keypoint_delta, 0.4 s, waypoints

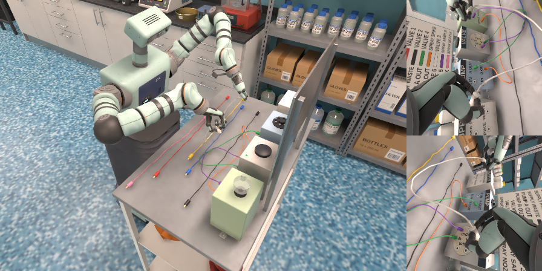R 69 683 751, 22 88 -42, 88 0 47, 2, tips 15 30 89, 15 51 91, 5 38 53. L 197 683 982, 45 88 14, -28 -1 96, 3, tips 14 -27 91, 15 -49 91, 5 -38 53. Base. Camera 864, 1 68 73, 100 -1 0

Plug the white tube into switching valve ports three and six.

R504550498502500502494500498t501509495i502490495m500499501 L505548497499500497496501506t500495498i501505498m500500500 B500500500
